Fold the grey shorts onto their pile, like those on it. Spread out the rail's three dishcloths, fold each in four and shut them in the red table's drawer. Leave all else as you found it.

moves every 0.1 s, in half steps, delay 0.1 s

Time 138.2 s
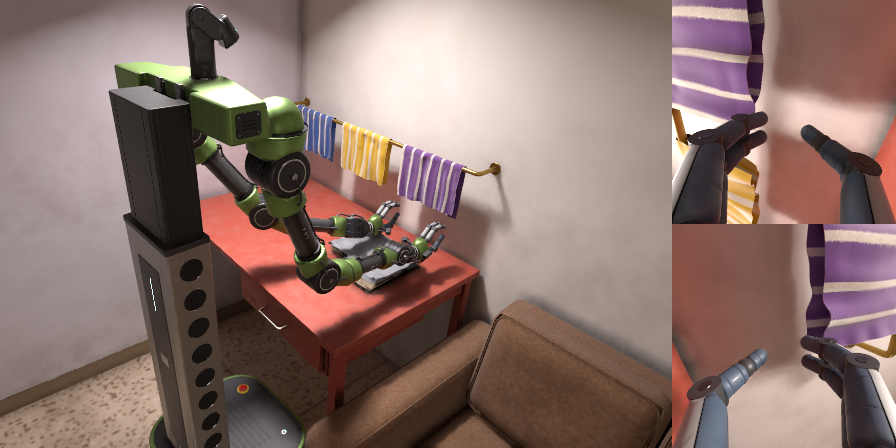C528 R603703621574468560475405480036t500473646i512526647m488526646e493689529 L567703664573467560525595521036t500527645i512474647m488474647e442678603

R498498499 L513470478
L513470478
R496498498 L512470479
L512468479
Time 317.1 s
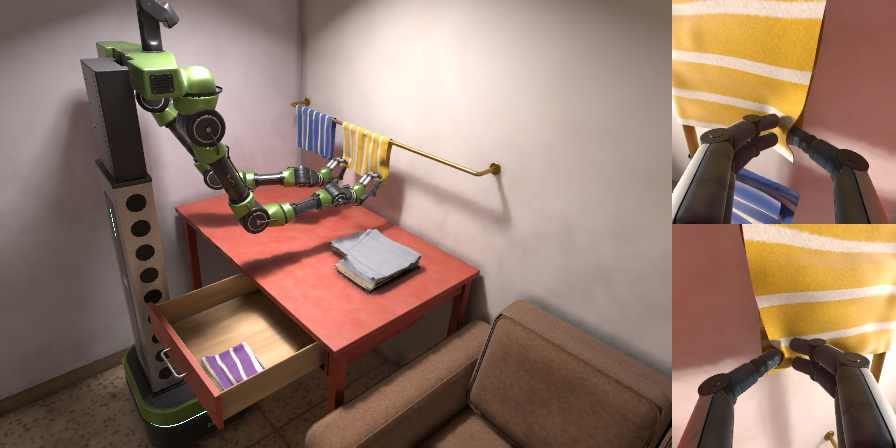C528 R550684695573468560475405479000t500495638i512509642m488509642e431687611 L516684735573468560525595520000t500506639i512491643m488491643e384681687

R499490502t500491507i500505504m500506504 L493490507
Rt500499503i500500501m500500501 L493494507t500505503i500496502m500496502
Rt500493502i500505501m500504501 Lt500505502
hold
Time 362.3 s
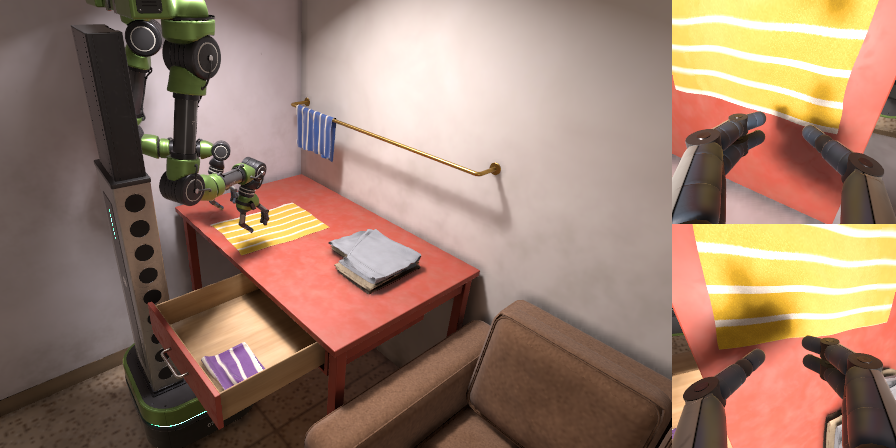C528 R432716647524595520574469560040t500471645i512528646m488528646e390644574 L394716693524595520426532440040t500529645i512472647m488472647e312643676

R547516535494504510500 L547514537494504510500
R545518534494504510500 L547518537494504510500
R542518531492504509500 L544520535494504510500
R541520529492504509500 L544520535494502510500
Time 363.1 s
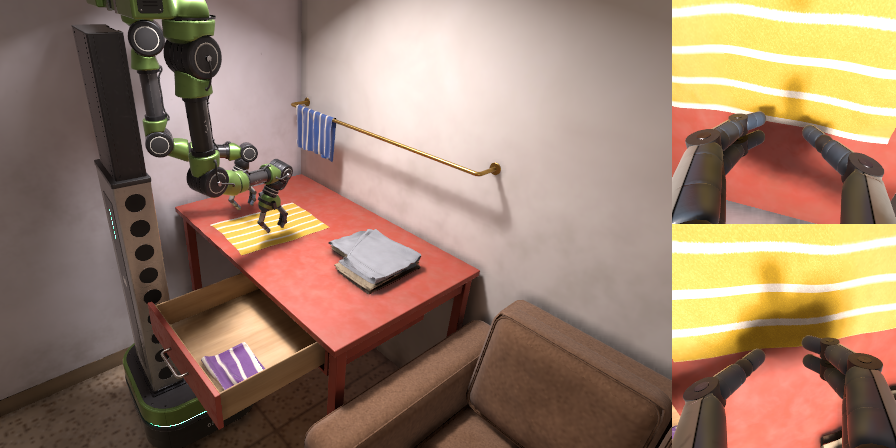C528 R446723657513599511579483559040t500471645i512528646m488528646e403646594 L409722705514598512421518441040t500529645i512472647m488472647e336646681

R539540528489502514500 L544538535489496514500
R536540525489502514500 L540542530489498514500
R524538518490502512500 L529538521491498511500
R513534509493502507500 L516536512492498509500
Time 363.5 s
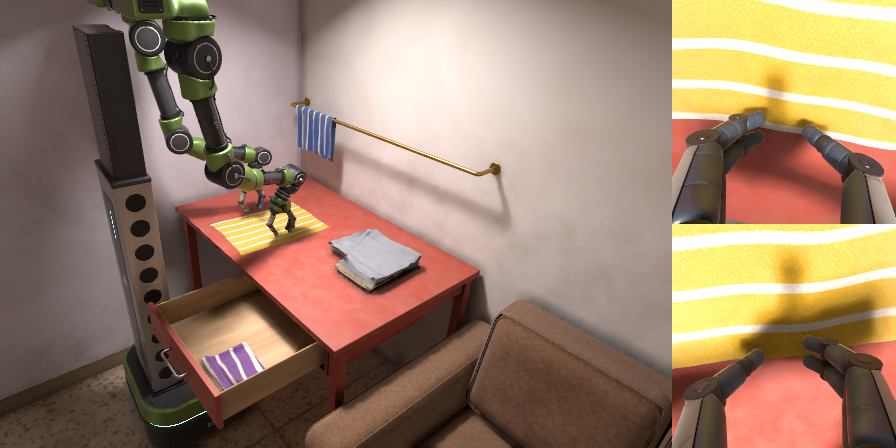C528 R453730662504600504581495558040t500471645i512528646m488528646e414644608 L416729712505600504421506439040t500529645i512472647m488472647e352644688

R503528502497502505500 L505530503
R498522499 L500524500
R497514498 L498516499
R497510498 L498510499500500500500
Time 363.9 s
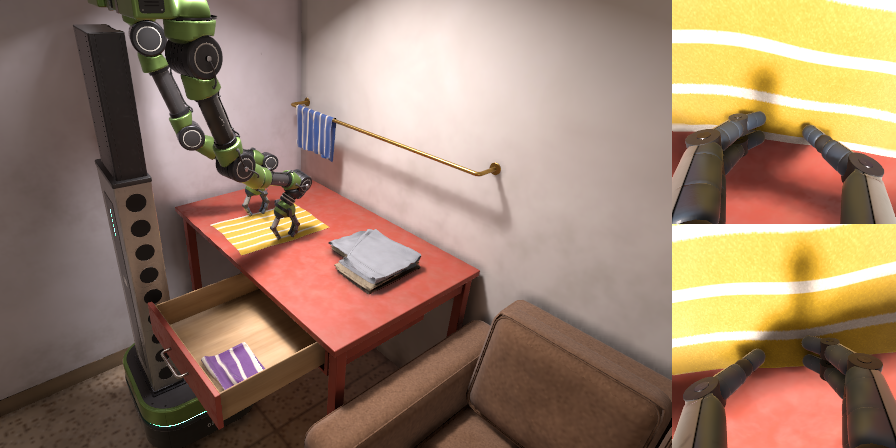C528 R455736664500600500582500557040t500471645i512528646m488528646e420641614 L419736713501600501421501438040t500529645i512472647m488472647e361642692

R500504500 L498506499
hold
hold
hold
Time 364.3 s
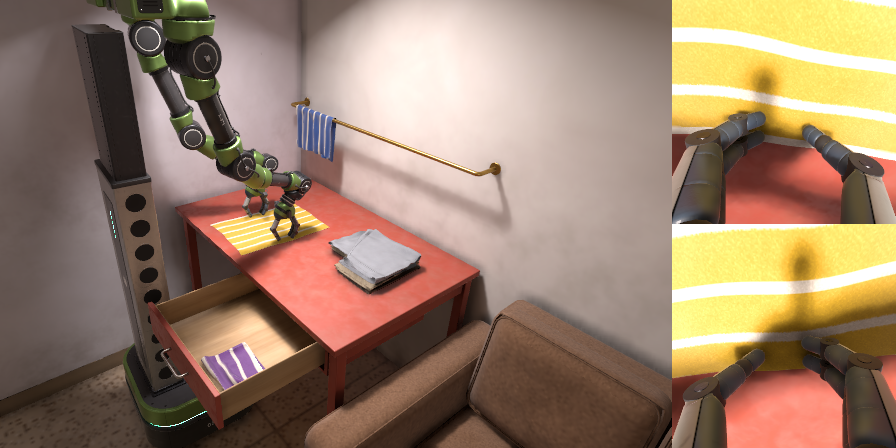C528 R455736664500600501582499557040t500470645i512527646m488527646e420641615 L419736713500600501421501438040t500529645i512472647m488472646e362642692

Rt500503500i500498500m500499500 Lt500498500i500502500m500502500
Rt500509498i500493499m500494499 Lt500492498i500506499m500506499
Rt500515496i500489498m500489498 Lt500487497i500510498m500510498
Rt500515495i500488497m500488497 Lt500487497i500510498m500510498
Rt500508498i500493498m500493499 Lt500493499
R497500498t500502501i500497500 Lt500498500i500503500m500503500
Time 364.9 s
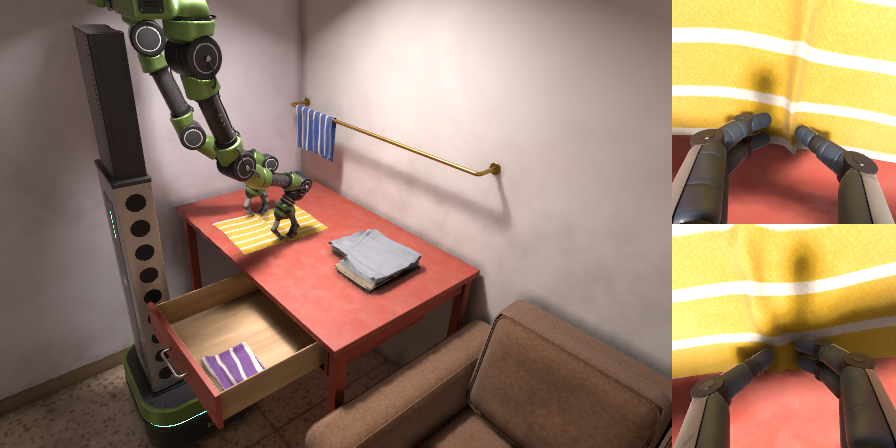C528 R455737664500600501582500557019t500483642i512518645m488519644e420641615 L419737713501600501421501438021t500518643i512480645m488480645e362642692

Rt500497502i500502501m500501501 Lt500503501i500500501m500499501
Rt500492503i500506502m500505502 Lt500507502i500496502m500496502
Rt500490503i500508502m500507502 L498500499t500509503i500494502m500494502
Rt500490503i500508502m500508503 Lt500508503i500493502m500494502
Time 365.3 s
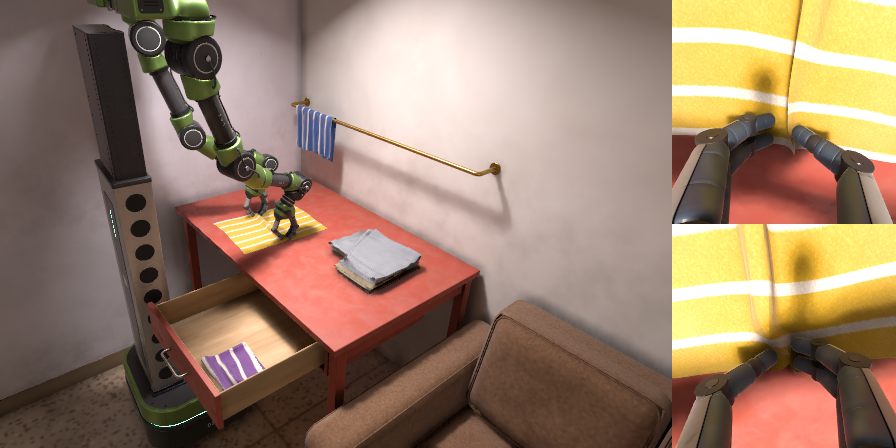C528 R455737664500600501582500557017t500483643i512517645m488517644e420641615 L419737713501600501421501438020t500518643i512482645m488481645e362642692

Rt500491502i500506501m500507502 Lt500507502i500493501m500493502
Rt500492502i500505501m500506502 Lt500506501i500494501
Rt500497501i500502501m500502501 Lt500504501i500498501m500497501
Rt500504500i500497500m500497500 Lm500498501
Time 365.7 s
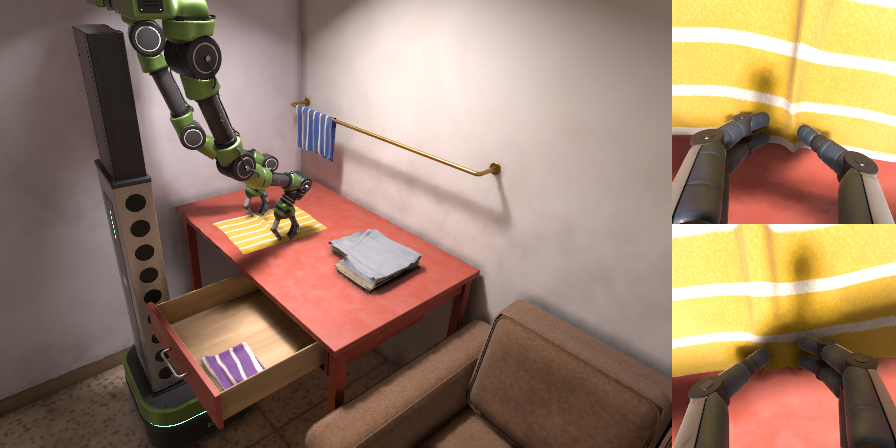C528 R455736664500600501582500557032t500475645i512525646m488523646e420641615 L419736713500600501421501438031t500524645i512475647m488477646e362642692

Rt500510497i500492498m500493498 Lt500498500i500502500m500501500
Rt500513496i500489497m500490497 Lt500493499i500505499m500505499
Rt500509497i500492498m500493498 Lt500490497i500508498m500508498
Rt500502500i500497500m500497500
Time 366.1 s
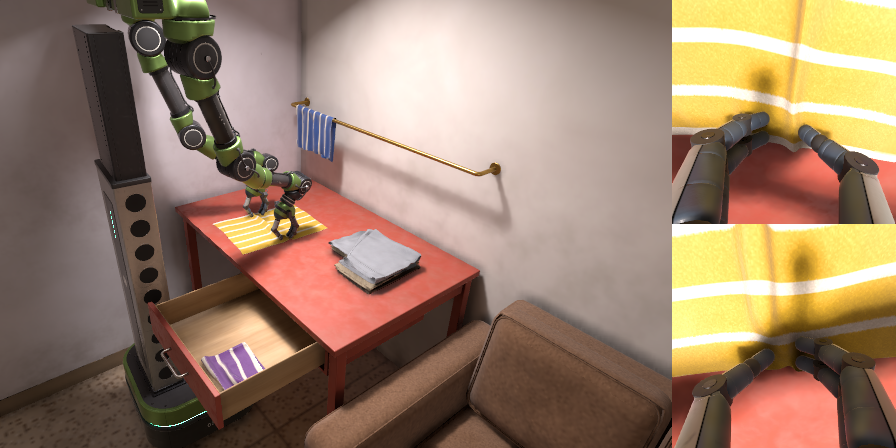C528 R455737664500600501582500557015t500485642i512517645m488517644e420641615 L419736713500600501421501438026t500522645i512478646m488479646e362642692

Rt500498502i500500501m500500501 Lt500497499i500503499m500504499
Rt500497502i500502501m500501501 Lt500501501m500501501
Ri500502501m500502501 Li500499501m500499501
Rt500496501i500503501m500503501 Lt500502501m500498501
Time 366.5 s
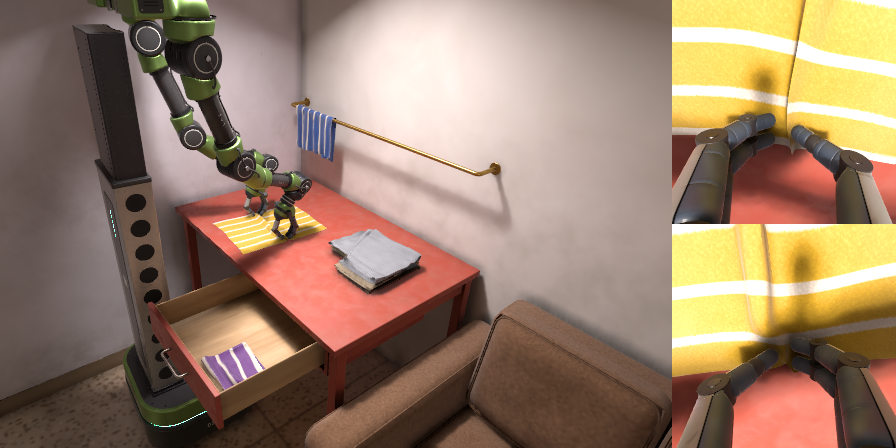C528 R455737664500600501582500557013t500485643i512516645m488515645e420641615 L419737713501600501421501438017t500517643i512482645m488484645e362642692

Rt500496502m500503502 Lt500504502i500497502m500497502
Rt500495502i500503501m500503502 Lt500500501i500500501m500500501
Rm500503501 Lt500496499i500503499m500503499
Rt500502500i500498500m500499500 Lt500490497i500508498m500508498
Rt500507498i500493499m500495499 Lt500490497m500508498
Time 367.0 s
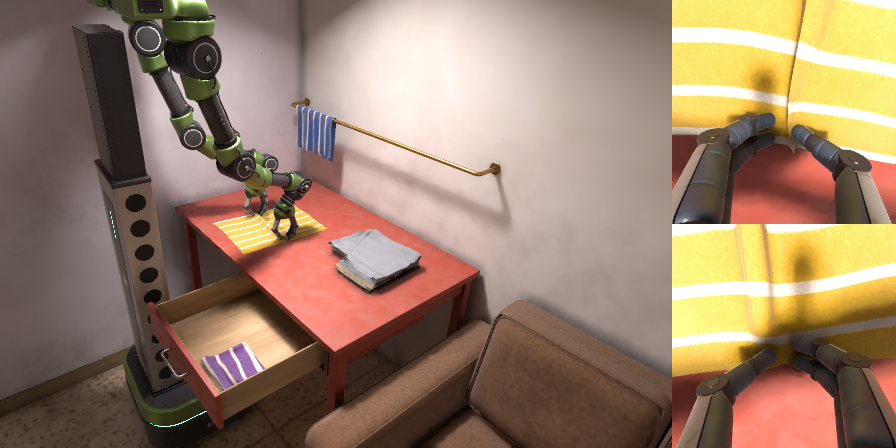C528 R455737664500600501582500557018t500483644i512518646m488517646e420641615 L419737713501600501421501438015t500516644i512483645m488484645e362642692

Rt500510497i500492498m500493498 Lt500494498
Lt500499500i500502500m500502500
Rt500503500i500497500m500497500 Lt500502501i500500501m500500501
Rt500498501i500500501m500500501 Lt500503502i500498501m500499501
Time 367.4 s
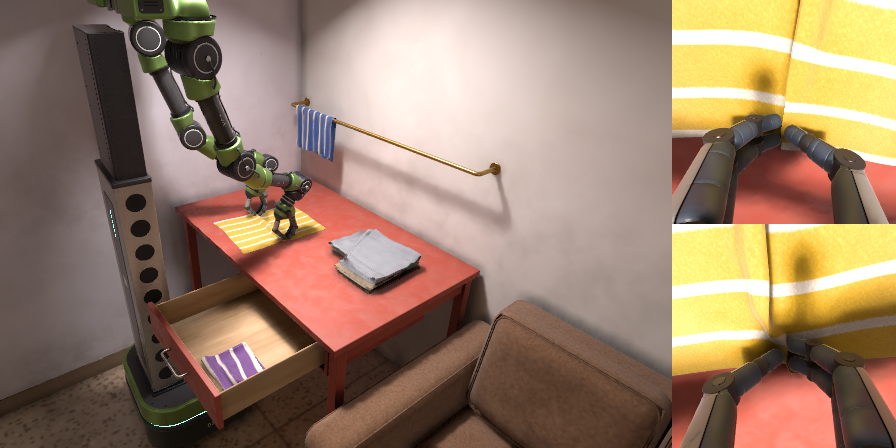C528 R455737664500600501582500557003t500491642i512511644m488511644e420641615 L419737713500600501421501438003t500509642i512489644m488490644e362642692

Ri500501501 Lt500503502i500498501m500498501
Rt500496502i500503501m500502501 Lt500504502i500497501m500497501
Rt500495503i500503502m500503502 Lt500503501i500498501m500498501
Rt500495502m500504502 Lt500499500i500501500m500501500
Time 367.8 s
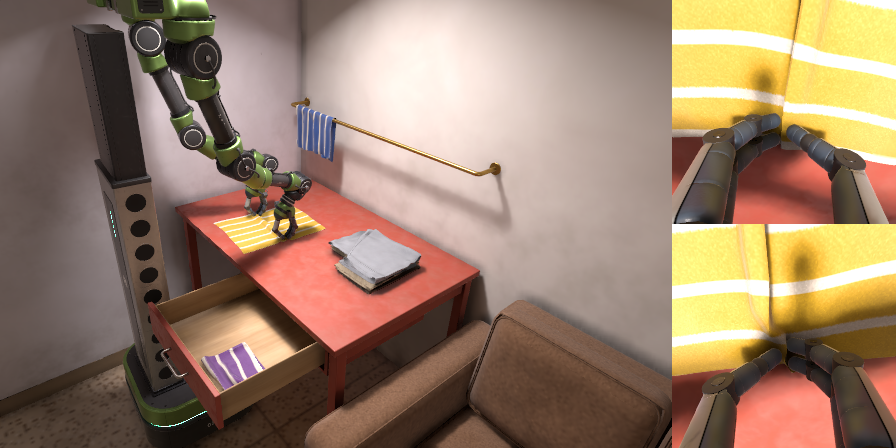C528 R455737664500600501582500557006t500489643i512512645m488512645e420641615 L419737713500600501421501438007t500512644i512487645m488489645e362642692

Rt500500501i500499500m500500501 Lt500497499i500503500m500502500
Rt500503499i500497499m500498500
Rt500509497i500493498m500493498 Lt500492497i500507498m500507498
Rt500516492i500487495m500487495 Lt500485493i500512495m500513495
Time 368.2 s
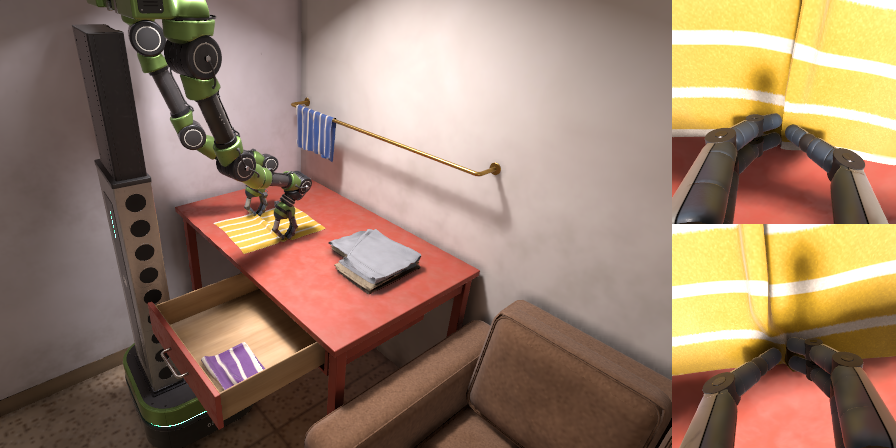C528 R455737664500600501582500557003t500491643i512510645m488511645e420641615 L419737713501600501421501438002t500509643i512490645m488491645e362642692

Rt500518490i500484493m500485493 Lt500482491i500514494m500515494
Rt500517491m500485494 Li500512494
Lt500486493i500512495m500512495
R498502499m500486494 L498502499
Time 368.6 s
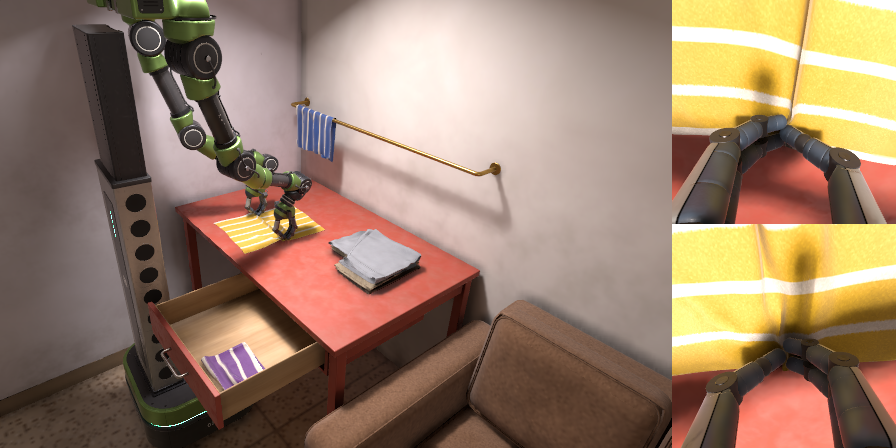C528 R455737664500600501582500557000t500493642i512507645m488509645e420641615 L419737713500600501421501438000t500504641i512495643m488494644e362642692

hold
Ri500486494 Lm500513494
Lt500486492
hold
Rm500486494
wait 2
R498498499501500498500 L498500499501500498500
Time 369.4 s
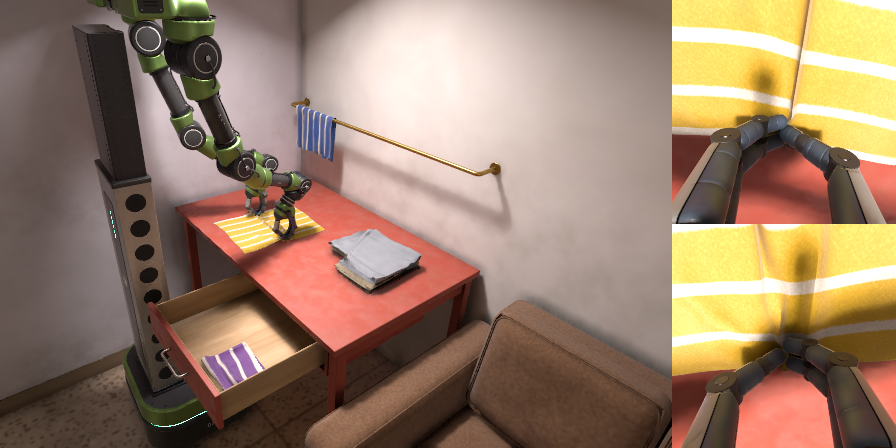C528 R455737664500600501582500557000t500493642i512507645m488508645e420641615 L419737713500600501421501438000t500504641i512495644m488495644e362642692

R498494499502500497500 L498494499502500497500
R498488499504500493500 L498488499506500494500
R498480499507500493500 L498482499507500493500t500486492
R498474499509500489500 L498476499509500489500t500487493i500511495
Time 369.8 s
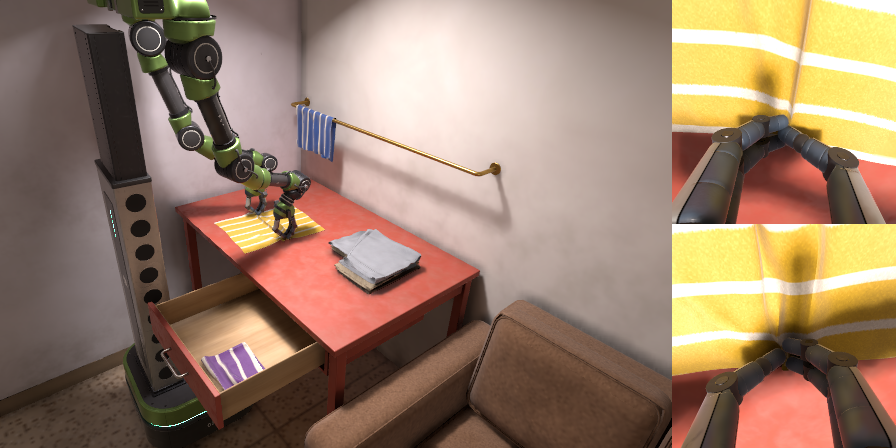C528 R455736664502600502582497557000t500493642i512507645m488509645e419642613 L419735713502600503421503438000t500502640i512496643m488497643e360642691

R498468499510500488500t500517491 L499468497511500486500m500511495
R500462500512500484500 L499460497512500484500
R500456500514500483500 L500454500514500483500
R502452501516500482500m500485493 L502452501514500483500i500511495
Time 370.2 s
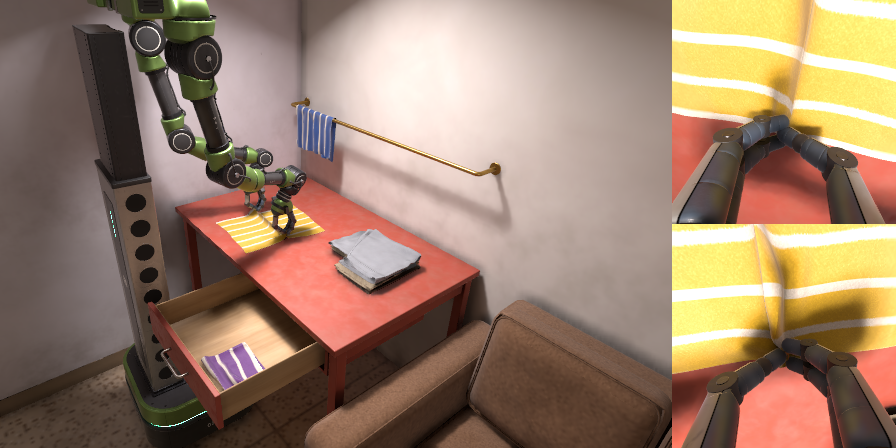C528 R455730664510599509581486556000t500494642i512506644m488509645e413644607 L419730713511599509422514439000t500501640i512497643m488497644e352644688

R502450501516500482500 L502450501516500482500
R503448502516500482500 L503450502516500482500t500487493
R503448502514500483500 L503450502516500482500
R503448502514500483500 L505450503515500481500m500511494
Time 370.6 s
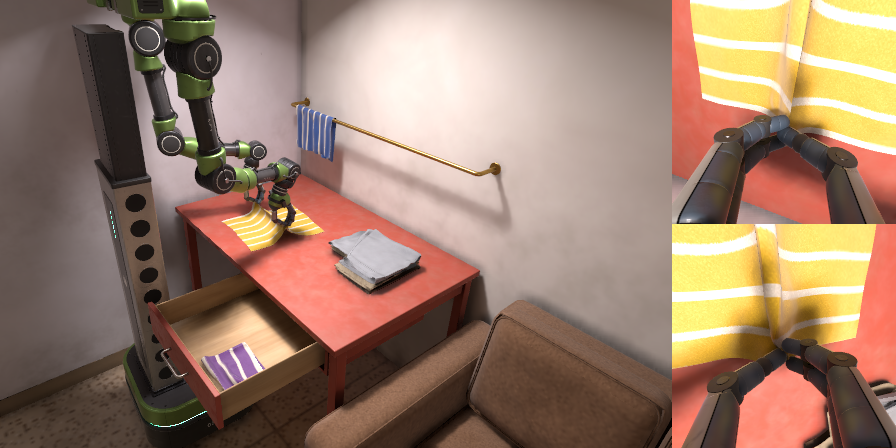C528 R456721665521596518579472554000t500494642i512506644m488509645e406646599 L420721714521596518424528441000t500501640i512497644m488497644e343646684

R503450502515500481500 L504450505515500481500m500512494
R503450502515500481500 L504450505514500483500
R505450503514500483500 L503450502515500484500
R505450503512500484500 L503450502514500485500
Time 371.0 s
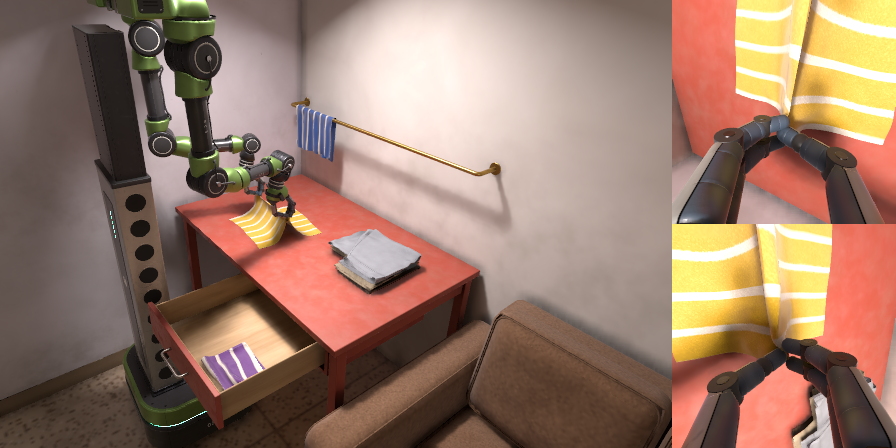C528 R457712666532591526575459551000t500494642i512506644m488509645e401646592 L421712715532591526428541444000t500501640i512497644m488497644e336646681

R505450503512500484500 L505448503512500484500
R505450503514500485500 L505450503511500486500
R505450503513500487500 L505450503511500486500
R505450503511500486500 L505450503511500486500
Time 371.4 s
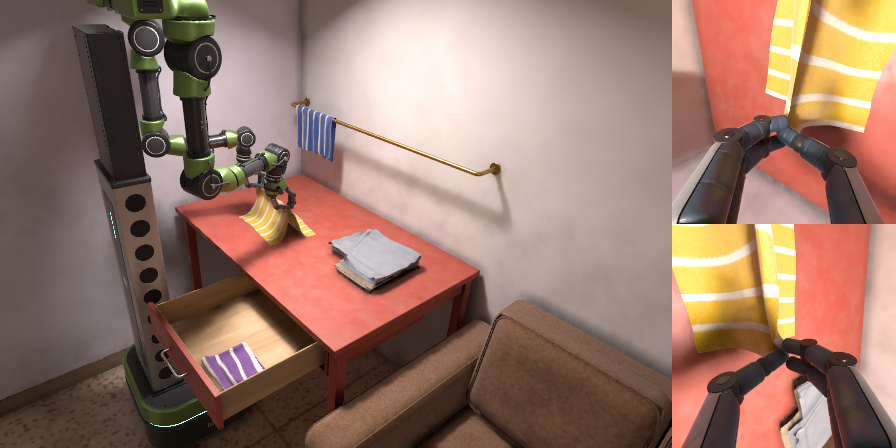C528 R459703666540586533571448548000t500494642i512506644m488509645e398646588 L422703716540586533432552448000t500501640i512497644m488497644e331646679

R505450503511500486500 L505450503511500486500
R505452503511500486500 L507450504511500486500
R507452504511500486500 L504454505511500486500
R505458503510500488500 L505458503510500488500
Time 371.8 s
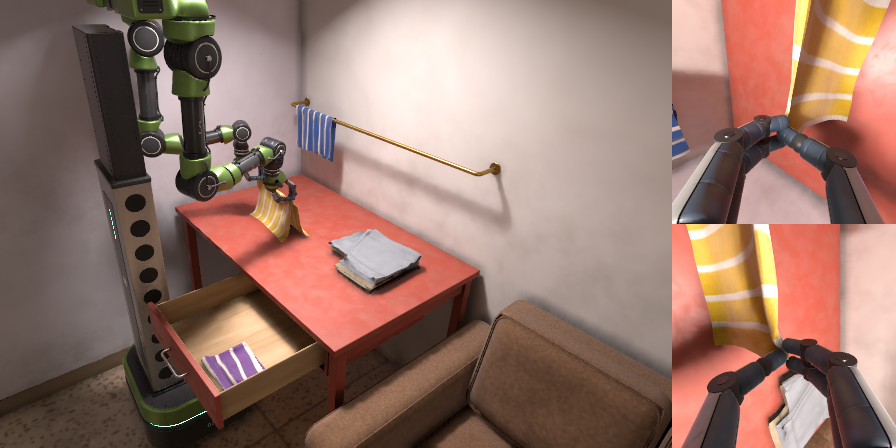C528 R460694667546579539566440544000t500494642i512506644m488509645e395646584 L424694717547579539437561451000t500501640i512497644m488497644e327646678

R503462502509500489500 L503464502509500489500
R503468502508500491500 L503468502508500491500
R502474501505500492500 L502474501507500493500t500507505i500497503m500498503
R502480501504500493500 L502480501t500505505i500499503m500499503
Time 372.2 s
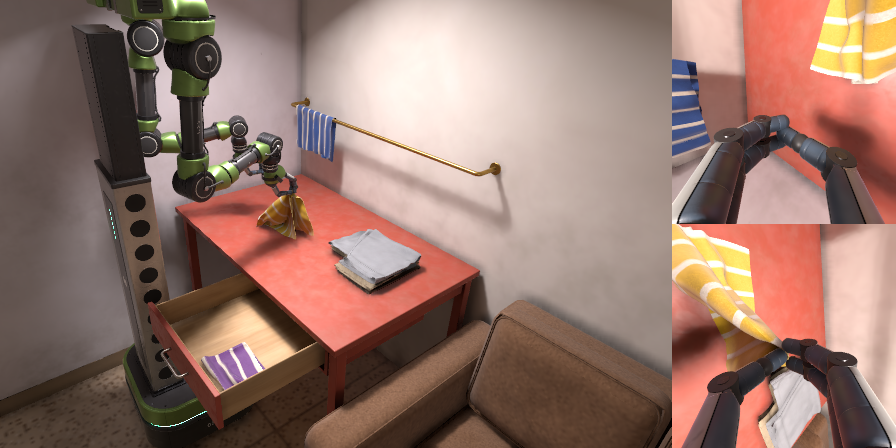C528 R461688668551574543562433540000t500495642i512506644m488509645e394645582 L425687718552574543441567455000t500501641i512497644m488497644e324645677

R500486500 L500486500502500497500t500503504
L500492500502500497500t500496498i500505498m500505498
Lt500491495i500508496m500509496
Lt500498499i500503499m500503499
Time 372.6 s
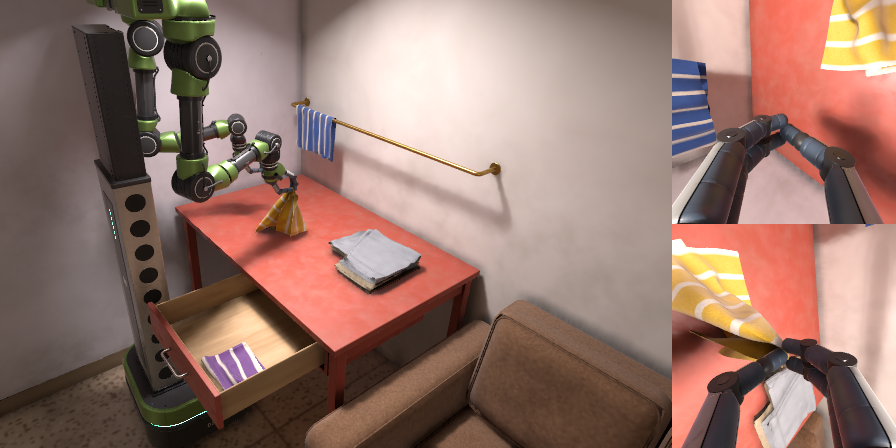C528 R462685669553572544561431540000t500495642i512506644m488509645e393645581 L425685718553572544443569456000t500503644i512496646m488497646e323645677

Lt500500501i500502500
hold
Lt500499500m500502499
Li500501499m500501499
